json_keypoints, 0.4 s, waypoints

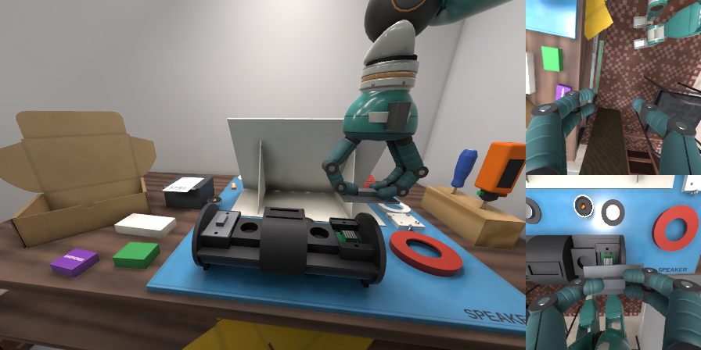R 424 -212 964, -1 0 -100, -24 -97 0, 23, tips 0 -20 129, 12 20 130, -12 20 130. L 359 260 984, -1 0 -100, -99 15 1, 53, tips 0 36 146, 12 -35 146, -12 -34 147. Base. Head -9 19. Camera 200 -15 1084, 93 -15 -32, -16 -99 0
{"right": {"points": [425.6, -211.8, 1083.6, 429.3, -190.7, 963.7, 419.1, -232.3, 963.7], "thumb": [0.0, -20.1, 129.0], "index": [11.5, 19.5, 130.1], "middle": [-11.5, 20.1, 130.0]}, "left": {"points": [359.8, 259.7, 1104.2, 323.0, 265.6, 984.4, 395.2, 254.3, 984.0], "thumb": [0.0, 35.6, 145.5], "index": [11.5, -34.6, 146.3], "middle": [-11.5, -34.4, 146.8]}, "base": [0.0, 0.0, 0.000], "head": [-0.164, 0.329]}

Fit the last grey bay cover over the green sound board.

{"right": {"points": [425.4, -202.4, 1079.2, 418.8, -189.0, 959.3, 429.5, -214.9, 959.1], "thumb": [0.0, -18.0, 128.0], "index": [11.5, 17.6, 129.5], "middle": [-11.5, 18.7, 129.3]}, "left": {"points": [359.6, 259.6, 1104.6, 322.9, 265.5, 984.7, 395.3, 254.2, 984.4], "thumb": [0.0, 35.3, 145.6], "index": [11.5, -34.0, 146.4], "middle": [-11.5, -34.3, 146.8]}}
